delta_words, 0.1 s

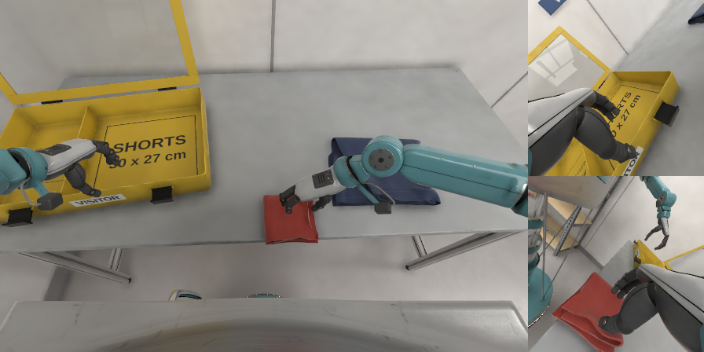R 94 530 240, -12 99 -1, -99 -12 -6, 47, tips 15 16 124, 21 78 125, 4 78 125. L -352 441 276, 1 100 8, -19 8 -98, 63, tips 15 -8 125, 21 -85 126, 4 -86 125. Base. Head 0 58. Camera 603, 0 85 53, 100 0 0

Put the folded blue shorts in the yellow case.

R up 3 away 1 tipright 2 open 1t500500500i500500499 L right 0 open 1t500500500i500501500m500500500 B500500500
